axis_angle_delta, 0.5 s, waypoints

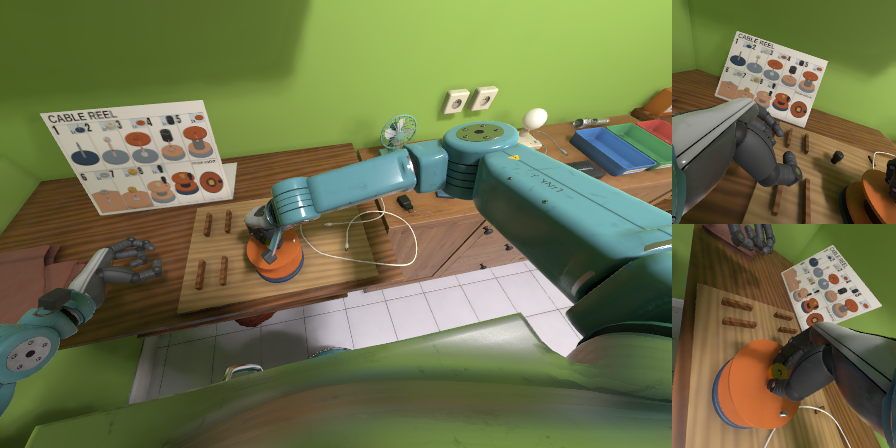R 420 89 939, 0 0 -100, 69 72 0, 21, tips 15 25 124, 24 61 125, 6 62 125. L 410 316 975, 42 -73 -54, -87 -50 0, 17, tips 17 -24 106, 17 -70 108, 6 -44 74. Base. Camera 118 -14 1415, 55 -11 -83, -20 -98 0

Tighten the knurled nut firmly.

right position: 0.1 -0.1 0.0; rotation: 0.00 0.00 -1.00 26.4; gripper: 0.5; thumb: 0.4 2.6 -0.9; index: -0.3 -1.3 -0.5; middle: -0.1 -1.4 -0.7
left position: 0.0 0.0 0.0; gripper: 1.8; thumb: 0.0 0.1 0.1; index: 0.0 0.0 0.0; middle: 0.0 0.0 0.0
